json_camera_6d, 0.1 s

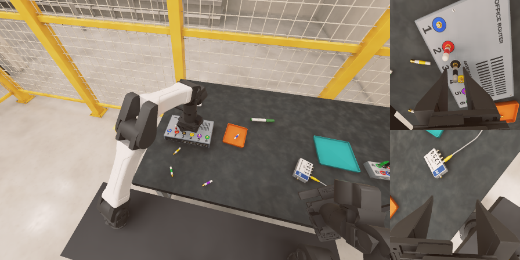R 423 219 481, 32 17 93, 28 92 -27, 75. L -60 -11 782, 0 62 79, 44 -71 55, 27. Camera 699, 0 -61 -79
{"right": {"position": [0.423, 0.219, 0.481], "rotation": [0.905, -0.351, -0.241, 0.285, 0.920, -0.269], "gripper": 0.075}, "left": {"position": [-0.060, -0.011, 0.782], "rotation": [-0.896, -0.349, 0.276, 0.445, -0.706, 0.551], "gripper": 0.027}}

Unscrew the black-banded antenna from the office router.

{"right": {"position": [0.423, 0.219, 0.481], "rotation": [0.905, -0.351, -0.241, 0.285, 0.920, -0.269], "gripper": 0.075}, "left": {"position": [-0.059, -0.010, 0.783], "rotation": [-0.648, -0.600, 0.469, 0.762, -0.511, 0.399], "gripper": 0.027}}
